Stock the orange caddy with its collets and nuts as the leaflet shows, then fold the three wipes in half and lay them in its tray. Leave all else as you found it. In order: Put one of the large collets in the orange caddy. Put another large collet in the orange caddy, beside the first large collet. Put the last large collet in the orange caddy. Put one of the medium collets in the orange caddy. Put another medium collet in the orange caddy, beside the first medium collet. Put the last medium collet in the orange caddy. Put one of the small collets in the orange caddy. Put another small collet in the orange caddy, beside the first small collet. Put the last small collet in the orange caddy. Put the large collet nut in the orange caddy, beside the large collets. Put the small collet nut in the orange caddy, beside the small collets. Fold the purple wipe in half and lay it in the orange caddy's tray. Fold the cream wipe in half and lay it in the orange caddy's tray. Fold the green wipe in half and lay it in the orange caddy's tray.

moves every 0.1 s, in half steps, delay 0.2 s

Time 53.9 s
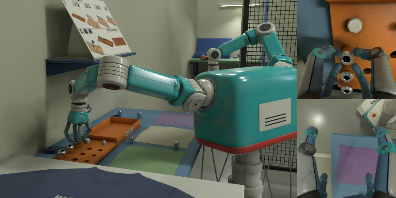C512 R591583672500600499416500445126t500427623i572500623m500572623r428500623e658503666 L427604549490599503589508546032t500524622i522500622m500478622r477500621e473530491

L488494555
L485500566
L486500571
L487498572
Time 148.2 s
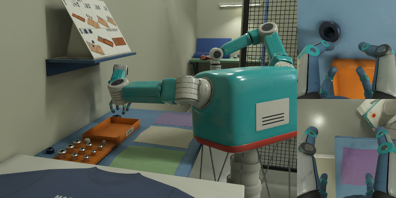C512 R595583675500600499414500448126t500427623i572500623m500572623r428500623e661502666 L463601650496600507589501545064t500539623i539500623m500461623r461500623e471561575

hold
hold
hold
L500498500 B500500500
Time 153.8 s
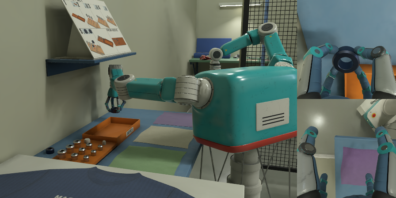C512 R594583675500600499415500448126t500427623i572500623m500572623r428500623e661503666 L455601655495600507589501545044t500528622i529500622m500470623r472500622e477557583

L484496420
L484494423e469514425
L485496424
L484496423
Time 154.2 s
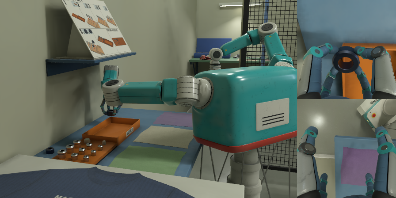C512 R594583675500600499415500448126t500427623i572500623m500572623r428500623e661502666 L451601636495600507589501545044t500528622i529500622m500470623r471500622e465561561

L483496421
L484494423
L487496423
L486496421
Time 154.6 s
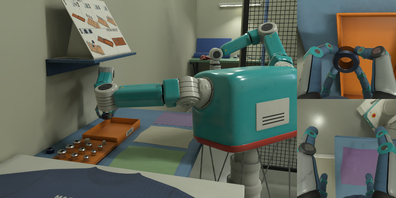C512 R594583675500600499414500448126t500427623i572500623m500572623r428500623e661502666 L448601621495600507589501545044t500528622i529500622m500470623r471500622e461561548

L484496423
L484496423
L484494423
L485494424
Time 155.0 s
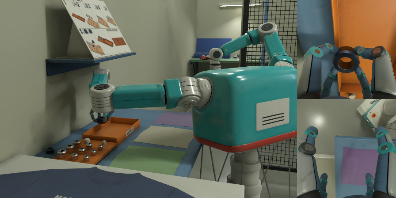C512 R594583675500600499414500448126t500427623i572500623m500572623r428500623e661502666 L444601602496600507589501545044t500528622i529500622m500470623r471500622e459557527

L486496421
L486496421
L484496423i480499492m501521492r519499492
L484496427
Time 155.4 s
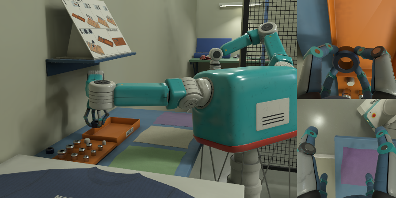C512 R594583675500600499414500448126t500427623i572500623m500572623r428500623e661502666 L440601587496600507589500545044t500528622i529500622m500470623r471500622e461552515

L486498433
L487500439i480499493m501521492r519499493
L488500448i480499493m501521492r519499493
L490500459i480499493m501521492r519499493
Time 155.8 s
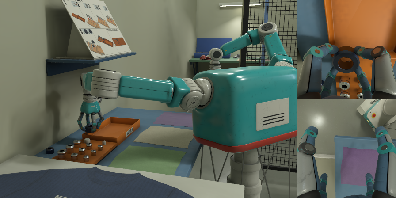C512 R594583675500600499414500448126t500427623i572500623m500572623r428500623e661502666 L437602570496600507589500545044t500528622i529500622m500470623r472500622e467537501

L492502469i480499492m501521492r519499493
L496500479i480499492m501521492r519499493
L498498485i480499492m501521492r519499492
Lt500488496i480499492m501521492r519499492
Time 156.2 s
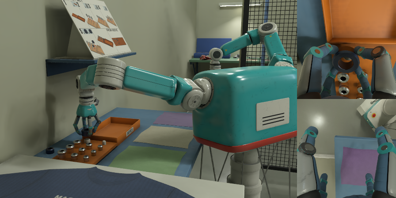C512 R594583675500600499414500448126t500427623i572500623m500572623r428500623e661502666 L435603563496600507589500545044t500528622i529500623m500470623r472500622e470530498

Li480499492m501521492r519499492
Li480499492m501521492r519499493
Li480499492m502521492r519499493
L500496500501500502500i480499492m502521492r519499492
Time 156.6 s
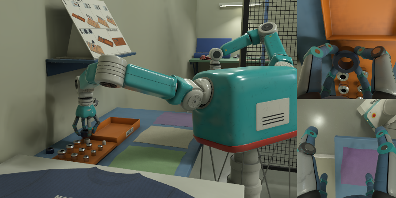C512 R594583675500600499414500448126t500427623i572500623m500572623r428500623e661502666 L434603562496600507589500545044t500528622i529500623m500470623r472500622e471529498

Li480499492m502521492r519499492
L501496497500498500500i480499492m502521492r519499492
L502498496i480499492m502521492r519499492
L502500496500494500500i480498492m502521492r519498492
